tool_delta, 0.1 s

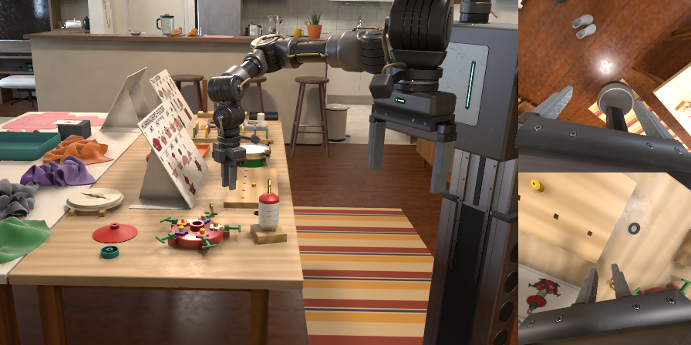R -82 514 1472, 0 100 0, 63 0 -78, 25. L 216 228 718, 0 100 0, -52 0 85, 110. Base. Camera 597, 0 31 95, 100 -2 0

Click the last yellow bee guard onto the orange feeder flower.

R560469500500500517500 L500500500 B500500500
